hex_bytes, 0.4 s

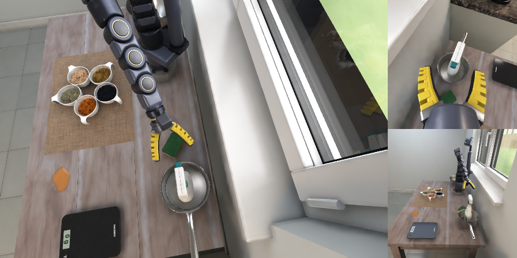R -62 461 109, 33 63 -70, -91 1 -42, 67. Camera 775, -1 94 34, 100 2 0

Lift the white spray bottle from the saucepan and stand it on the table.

8098218C175583686F401
